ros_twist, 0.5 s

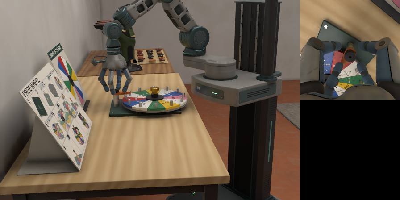R 474 -238 97, 0 0 -100, -71 -71 0, 60, tips 0 -40 157, 40 0 157, 0 39 158, -39 0 157. Base. Camera 1230 1216 552, -52 -80 -30, -83 55 -3

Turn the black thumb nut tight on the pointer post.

twist: {linear: {x: -0.011, y: -0.017, z: 0.056}, angular: {x: 0.00, y: 0.00, z: 0.00}}
gripper: {position: 0.061}
thumb: {thumb_x: 0.000, thumb_y: 0.000, thumb_z: 0.000}
index: {index_x: 0.000, index_y: 0.000, index_z: 0.000}
middle: {middle_x: 0.000, middle_y: 0.000, middle_z: 0.000}
ring: {ring_x: 0.000, ring_y: 0.000, ring_z: 0.000}
cmd_vel: {linear: {x: 0.000, y: 0.000}, angular: {z: 0.000}}
